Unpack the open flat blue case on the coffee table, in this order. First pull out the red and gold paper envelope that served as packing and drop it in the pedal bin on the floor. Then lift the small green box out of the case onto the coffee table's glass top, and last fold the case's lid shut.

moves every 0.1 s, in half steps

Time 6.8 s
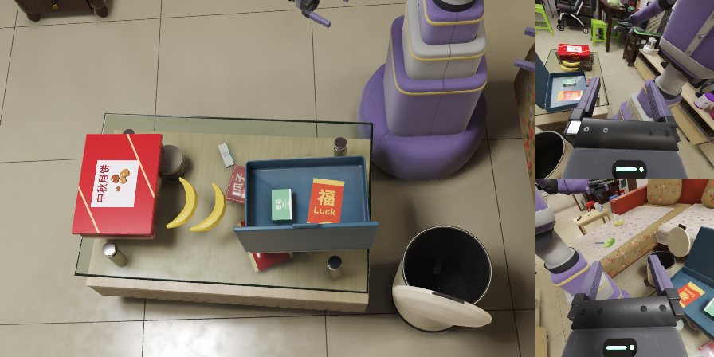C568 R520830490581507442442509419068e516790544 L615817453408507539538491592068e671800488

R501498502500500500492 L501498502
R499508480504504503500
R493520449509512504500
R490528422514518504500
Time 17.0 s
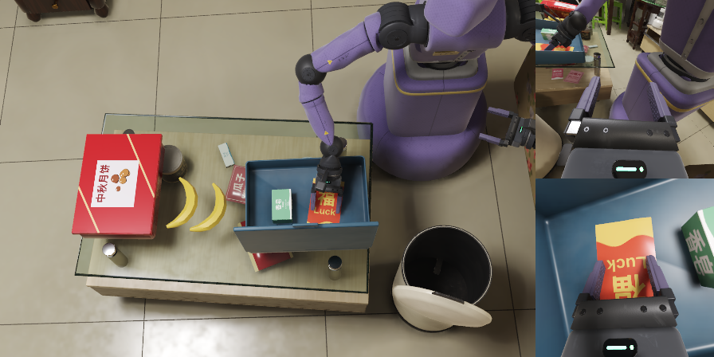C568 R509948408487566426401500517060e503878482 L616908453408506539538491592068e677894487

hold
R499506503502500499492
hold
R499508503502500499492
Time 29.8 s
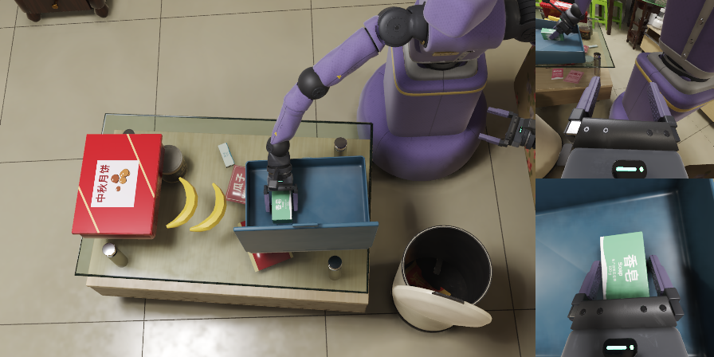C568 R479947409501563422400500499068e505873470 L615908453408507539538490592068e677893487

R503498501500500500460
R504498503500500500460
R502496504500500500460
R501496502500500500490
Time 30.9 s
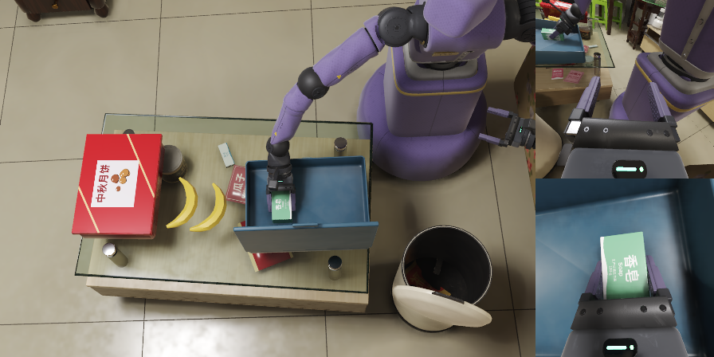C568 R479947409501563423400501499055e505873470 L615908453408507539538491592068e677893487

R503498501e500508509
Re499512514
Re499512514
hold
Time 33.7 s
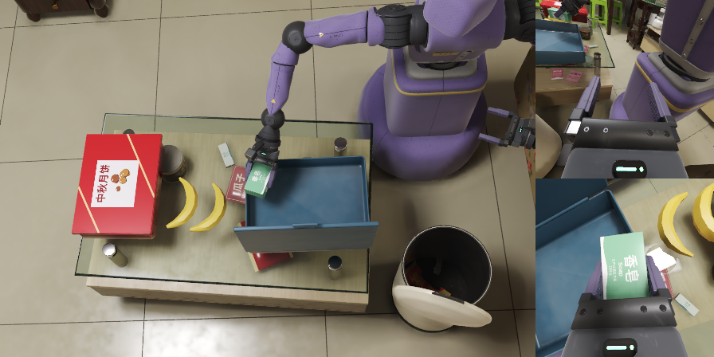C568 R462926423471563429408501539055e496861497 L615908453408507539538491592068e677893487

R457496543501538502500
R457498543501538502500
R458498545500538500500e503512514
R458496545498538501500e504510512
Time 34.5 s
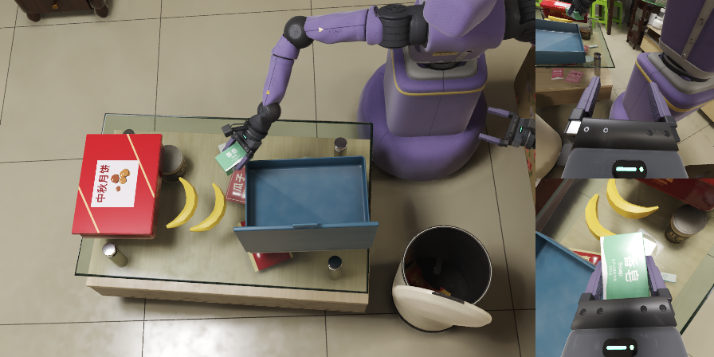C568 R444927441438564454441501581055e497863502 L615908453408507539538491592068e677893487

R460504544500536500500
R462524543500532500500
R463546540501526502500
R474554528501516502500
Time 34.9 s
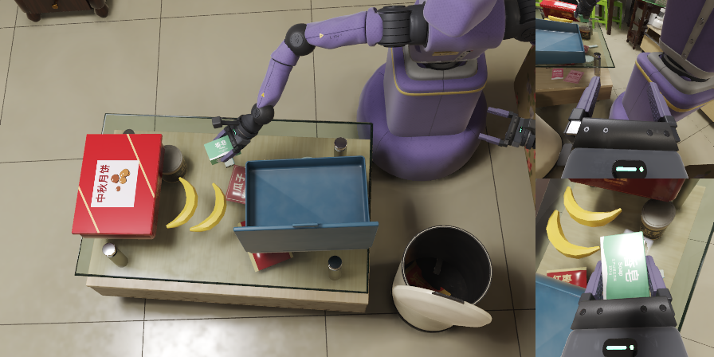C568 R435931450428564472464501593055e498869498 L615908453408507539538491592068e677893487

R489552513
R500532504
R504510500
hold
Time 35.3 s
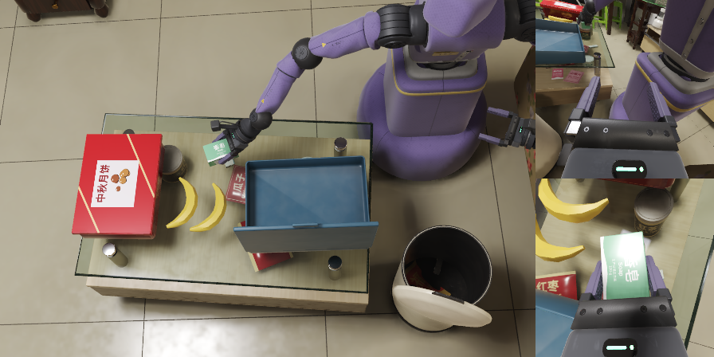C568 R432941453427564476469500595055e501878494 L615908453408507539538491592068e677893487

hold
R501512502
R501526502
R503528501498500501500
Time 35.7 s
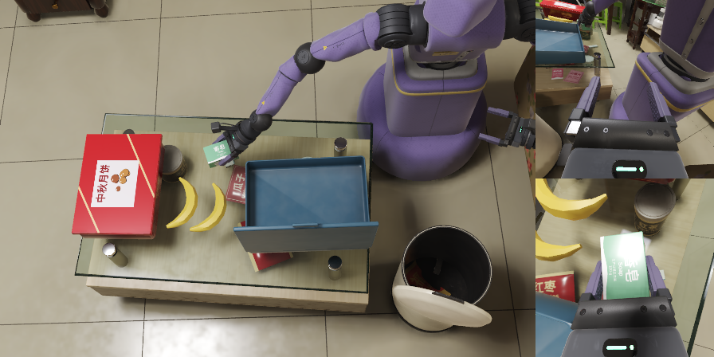C568 R432944453427564476468500595055e503881492 L615908453408507539538491592068e677893487

R503524501
R503512501
hold
hold
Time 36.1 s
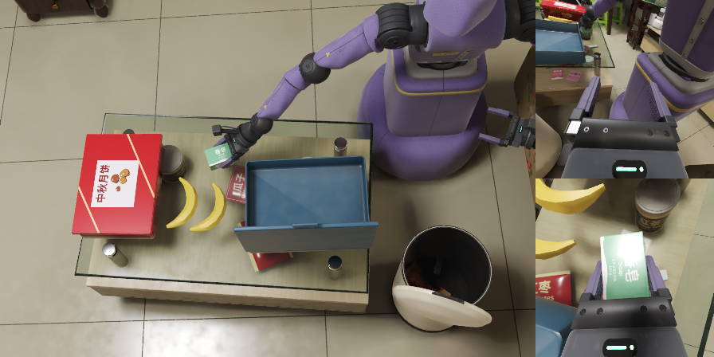C568 R432948453427564475468500595055e506884487 L615908453408507539538491592068e677893487

R504500503500500500513
hold
hold
hold
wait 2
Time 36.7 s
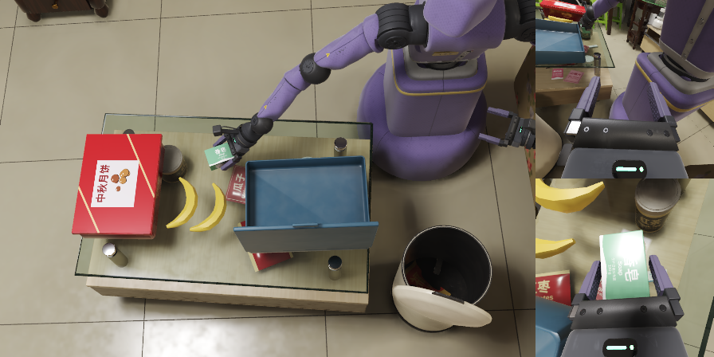C568 R432949453427564475468500595068e506885487 L615908453408507539538491592068e677893487

R508472507
R518448508
R528434505498502496500
R535428502495502496500e471426547
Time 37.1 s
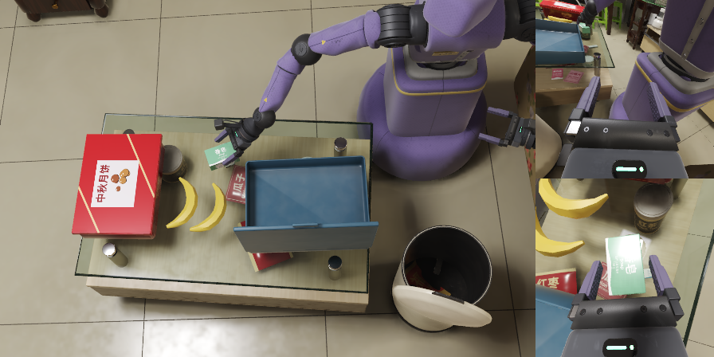C568 R435939454427564475469501595068e500874498 L615908453408507539538491592068e677893487

R544428485494500492500e482440539
R553430460487500484500e490456524
R559436441481500478500
R561442431478500476500
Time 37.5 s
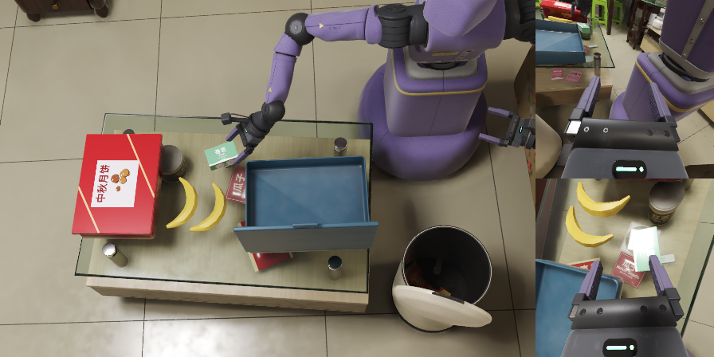C568 R446925446434569469470513594068e497864505 L615908453408506539538491592068e677893487

R561446428477500474500
R561444427477500474500
R559442428478500476500
R559440428478500476500
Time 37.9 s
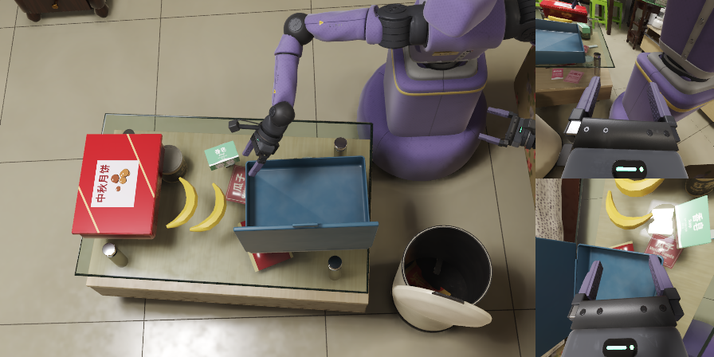C568 R458914431446573459474532591068e496862502 L615908453408507539538491592068e677893487

R560440429478500476500
R559438432479500477500
R557436433479500477500
R557432433479500477500
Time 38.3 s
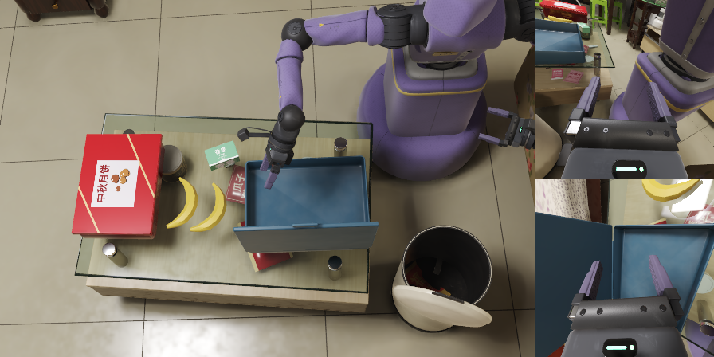C568 R470901416459574447482550585068e495858496 L615908453408507539538491592068e677893487

R558432435481500476500
R556432436481500476500
R555430437479500477500
R554428439479500477500
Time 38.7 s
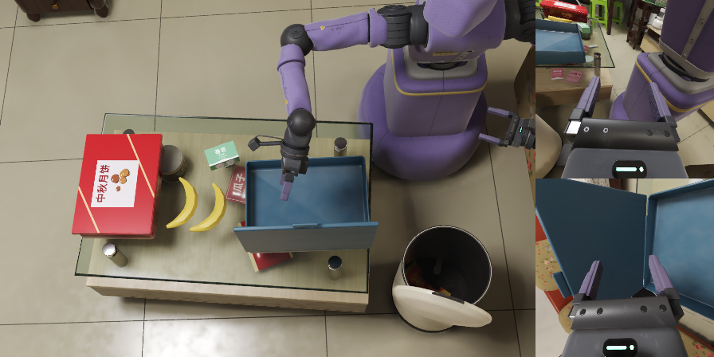C568 R483887401472572436493565576068e495850486 L615908453408507539538491592068e677893487

R552426440479502477500
R553428442480502479500
R547434448482500483500
R536444458484500483500e514476463
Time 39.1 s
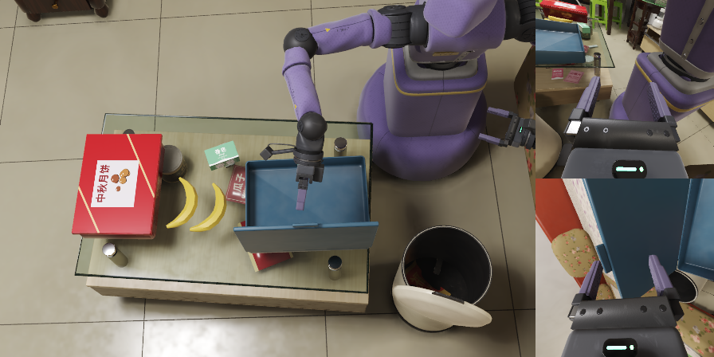C568 R495870386483564425506577564068e498841478 L615908453408507539538491592068e677893487

R526460472489500488500
R515482490
hold
hold
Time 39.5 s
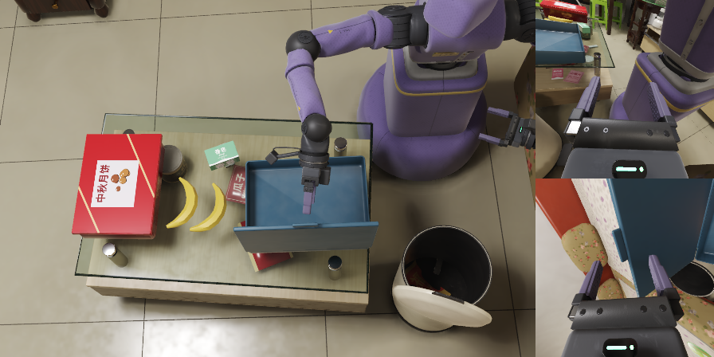C568 R499865382487561422511579560068e499839475 L615908453408507539538491592068e677894487

R499498503
hold
hold
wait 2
R502500504
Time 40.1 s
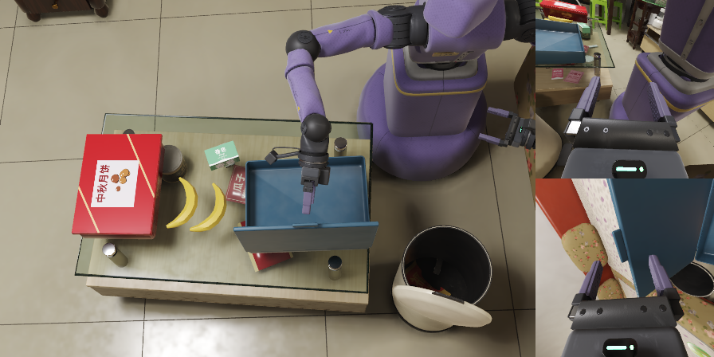C568 R498865382487561422511579560068e499839475 L615908453408507539538491592068e677894487

hold
hold
hold
R498512488500500500488
R496528471
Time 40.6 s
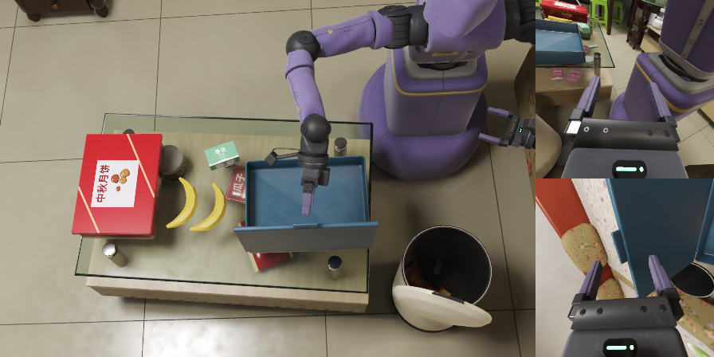C568 R498866380487561422511579560068e499839474 L615908453408507539538491592068e677894487

R496534463
R495532466498500501500
R495528487
R498520510497502499500
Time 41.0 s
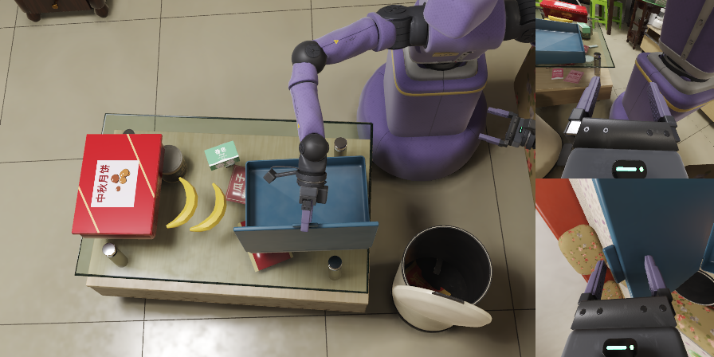C568 R497874373487561422510579560056e502839467 L615908453408507539538490592068e677894487

R501510536496504500500
R501506556496504502500
R500510572496506500500
R501512581496506500500
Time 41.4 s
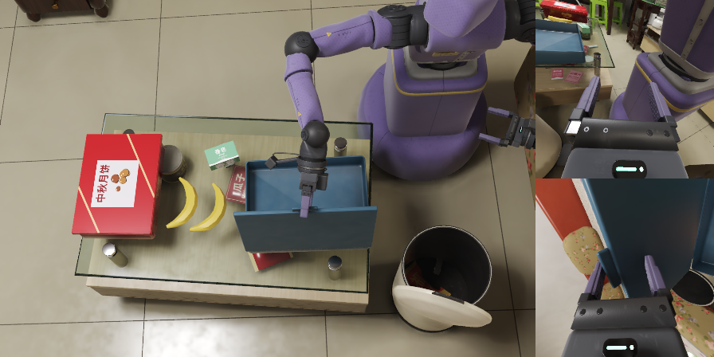C568 R497876385484558420512582556056e497844479 L615908453408506539538491592068e677894487

R499514587496506500500
R497514588497508499500
R496508593498510501500e504560580
R494506599498510501500
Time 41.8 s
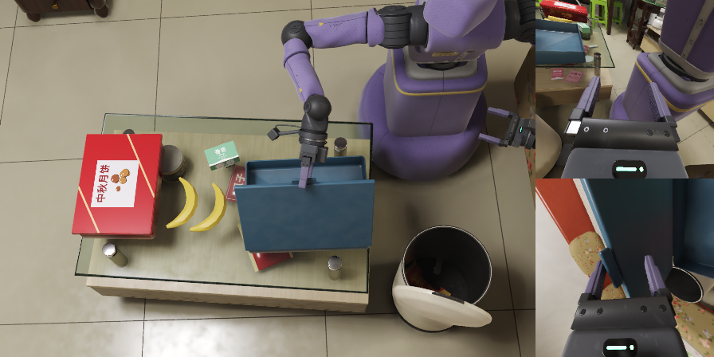C568 R496878401479555419515583553056e496860497 L615908453408507539538490592068e677894487

R494522599498510501500
R497542592498508501500
R499560582500506500500
R499574573502506499500
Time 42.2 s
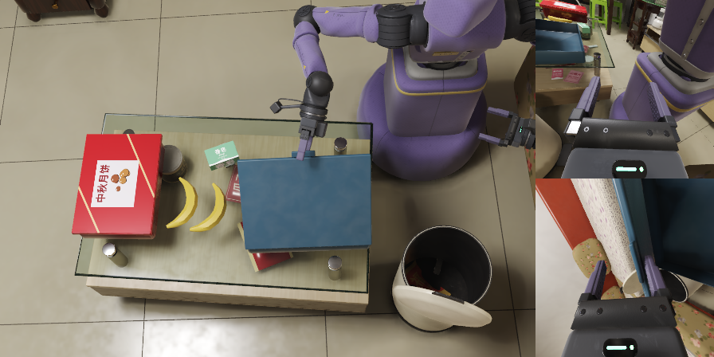C568 R495888424473554420518584551056e504872517 L615908453408507539538491592068e677894487

R497582565
R495588557502500499500
R496592548504500498500
R498594539
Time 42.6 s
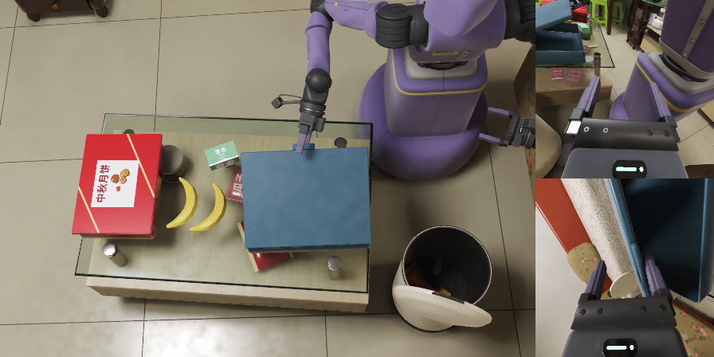C568 R494905436472555421519584552056e515877530 L615908453408507539538491592068e677894487

R502588529
R502578521502500499500
R500560513
R500546509
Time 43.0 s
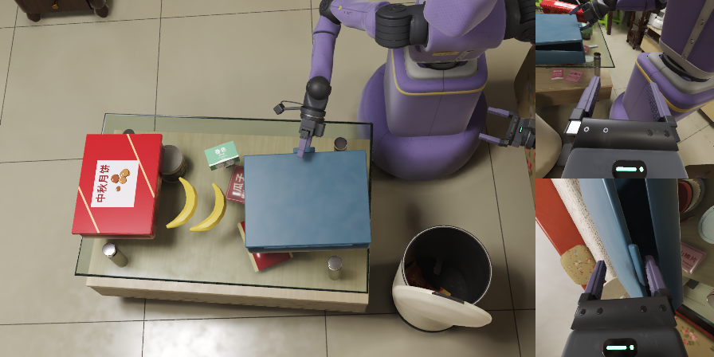C568 R494925441473556422519583553056e520883531 L615908453408507539538491592068e677894487

R500534504
R500526504503500501500
R501522502
R501520502
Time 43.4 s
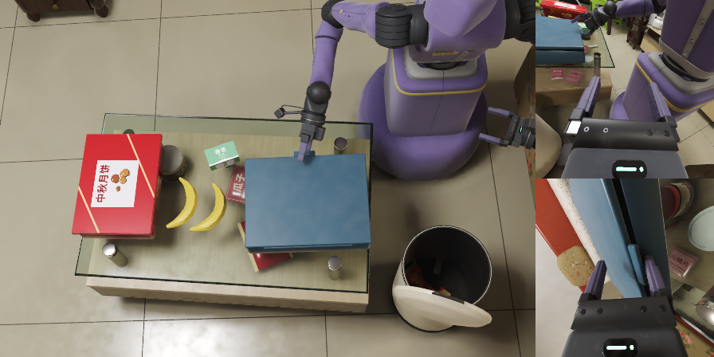C568 R494932442472557422519582554056e521885529 L615908453408507539538491592068e677894487

R501512502
hold
hold
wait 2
R498498501
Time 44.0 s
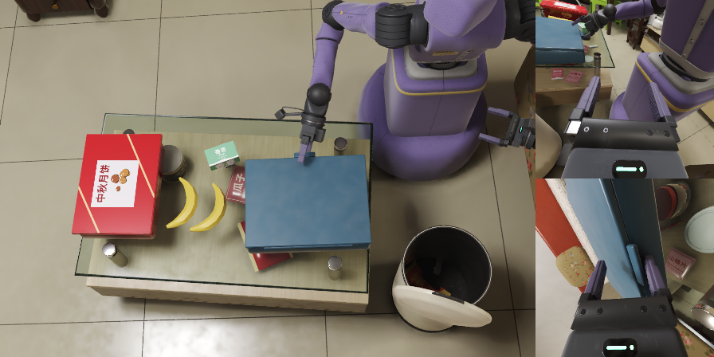C568 R494934442472557422519582554056e522886529 L615908453408507539538491592068e677894487

R497498499
hold
hold
R509494520500500500512
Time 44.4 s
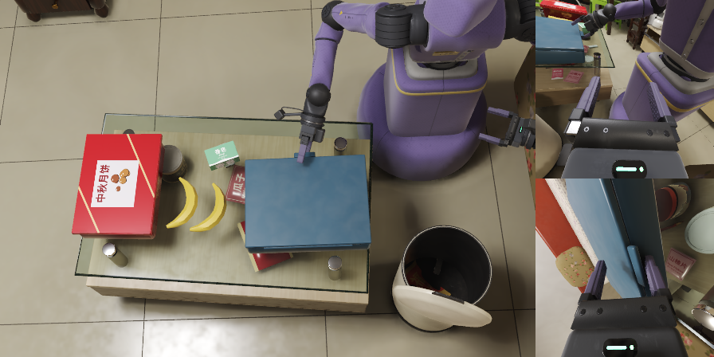C568 R494934442473557423519582554056e521886529 L615908453408507539538490592068e677894487

R515484540
R514464543
R513446536
R510444527
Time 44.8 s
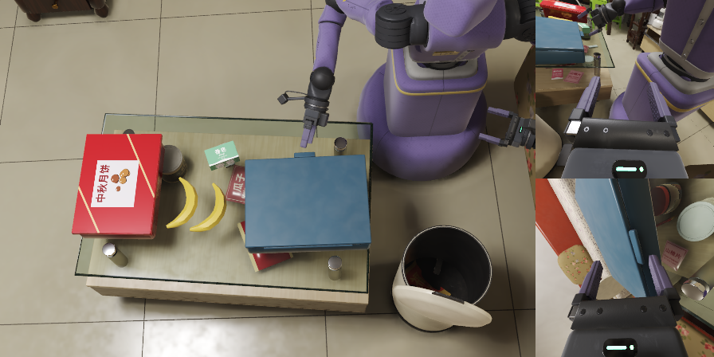C568 R497927450472557423519582554068e524879537 L615908453408506539538491592068e677894487

R507452517
R504472507
R501490502
hold
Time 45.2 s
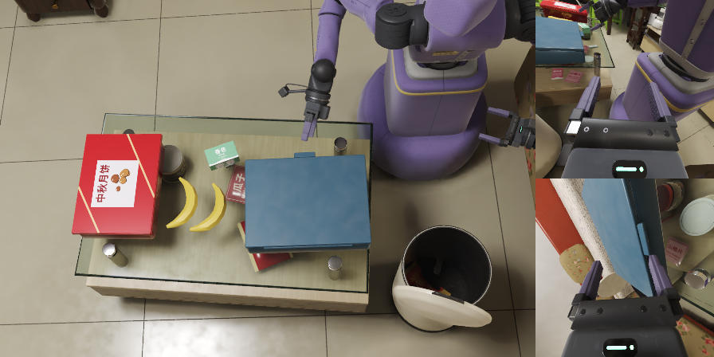C568 R498920452472557423519582554068e524874540 L615908453408506539538491592068e677894487

hold
hold
hold
hold
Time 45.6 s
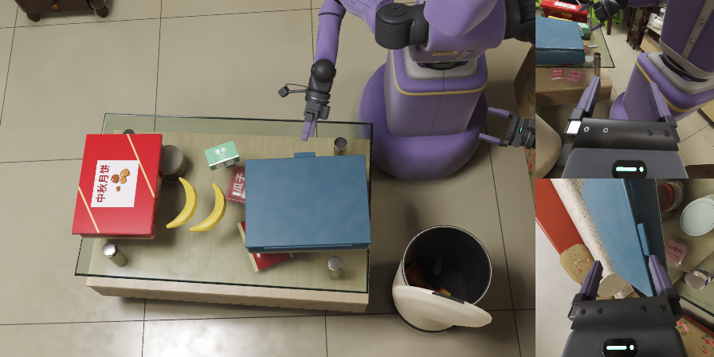C568 R498920452472557423519582554068e524874540 L615908453408507539538491592068e677894487

hold
hold
hold
hold
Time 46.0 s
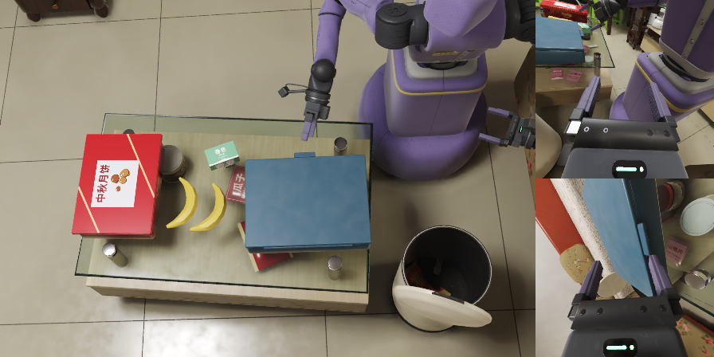C568 R498920452472557423519582554068e524874540 L615908453408507539538491592068e677894487

done
